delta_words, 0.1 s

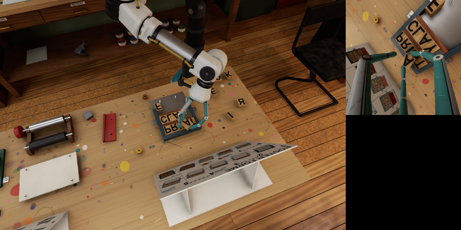R 31 768 455, -32 91 -27, 71 42 57, 47, tips 0 -29 200, 26 15 200, -26 15 200. Base. Camera 839, -2 84 54, 100 3 0

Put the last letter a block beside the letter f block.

R left 53 away 67 tipaway 1 cw 10 close 15t500500500i495499500m504499499 B500500500
